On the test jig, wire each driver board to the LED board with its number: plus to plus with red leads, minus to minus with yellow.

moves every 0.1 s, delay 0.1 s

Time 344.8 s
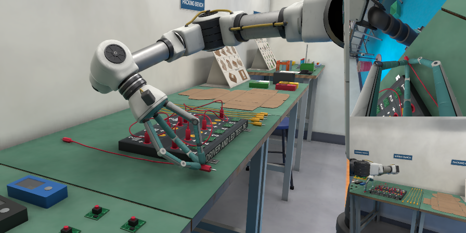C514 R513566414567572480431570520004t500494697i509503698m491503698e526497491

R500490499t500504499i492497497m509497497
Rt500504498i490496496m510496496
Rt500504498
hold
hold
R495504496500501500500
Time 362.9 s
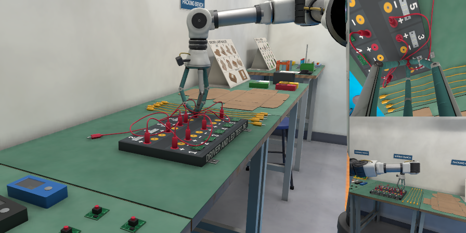C514 R517563516499600501477499597005t500493698i508506699m492506700e606479520

hold
R501507499t500534484i457474473m544473472
R500502500t500530487i462476478m539475477
R500499500t500527489i465478481m536478480
R500496500t500525490i468480483m533479482
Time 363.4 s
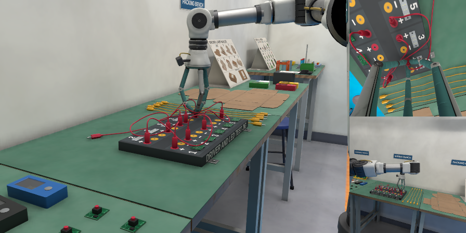C514 R517563516499600501477499597006t500492698i508505699m492505700e606479520

R500496499t500524490i470482484m532481483e500496500
Rt500524490i471483485m530482484
Rt500523491i472483486m529482485
Rt500522491i472484486m529483485
Ri473484487m528483486
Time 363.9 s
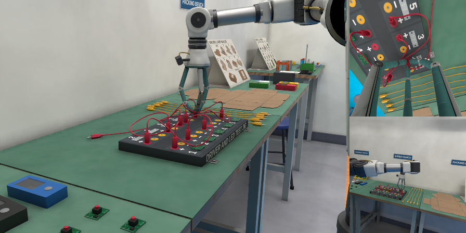C514 R517563517500600500477500597006t500491699i508505699m492505700e606478520

Rt500522492
Rt500521492
R500496498i474484487m527484486
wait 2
R500497498t500518493i477486489m524485488
R500498498t500508496i489493494m512493494
R500497498t500496500i502501499m498501499
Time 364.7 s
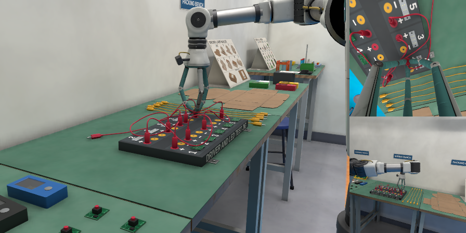C514 R517562517500600500477500597007t500491699i508505700m492505700e606478520

R500494498t500492501i507504500m493504500
R500485498t500491501i508504500m492504500
R500476498
R496466497498504502500t500499500i502501500m498501500
R491461494497508504500
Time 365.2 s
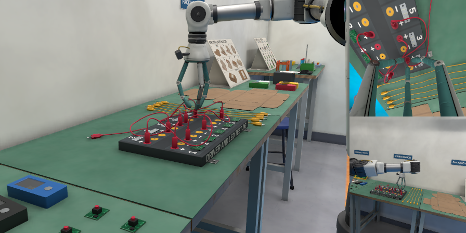C514 R516555516499600500478500598026t500481700i517510699m484509700e606477520

R481466489495513506500i499499500
R472476485493516507500
R466489482491518508500e487495499
R464498481491518508500
R464503481491518508500
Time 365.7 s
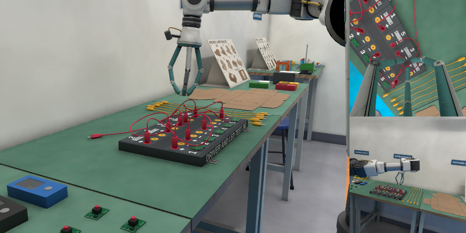C514 R503546510487599491501510600024t500482700i516509699m484509700e602474520

R463505481490518508500
R463507481489518508500
R463508481489518507500
R463508481489518507500
R464507480488517506500
